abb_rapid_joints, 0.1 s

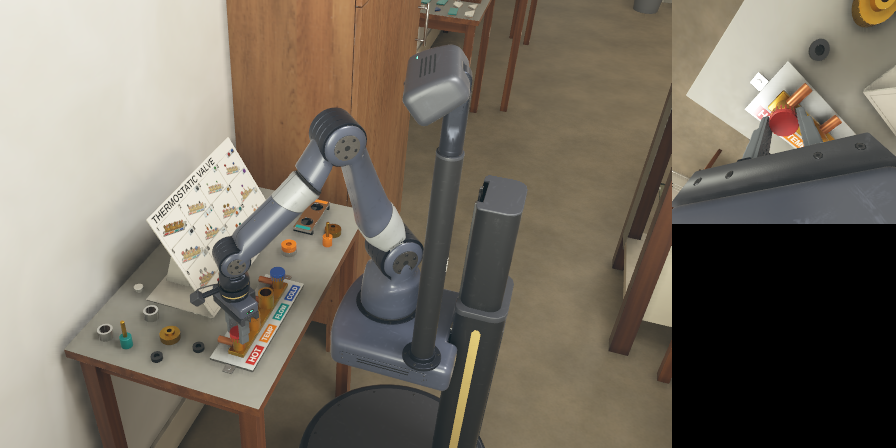R joints -42 30 100 0 50 -18, 350 265 67, 0 0 -100, 87 -49 0, 37. Torso joints 485. Base. Camera -205 1280 1218, 25 -77 -59, -95 -32 3
MoveAbsJ [-42.3,29.8,100.5,0.1,49.8,-18.4], vmax, fine, tool0;
g_MoveTo 36.6;
Set_torso [484.8];
Set_base [0.0,0.0,0.0];

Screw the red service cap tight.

MoveAbsJ [-42.3,29.9,100.6,0.2,49.7,11.5], vmax, fine, tool0;
g_MoveTo 27.6;
Set_base [-0.2,-0.3,0.0];
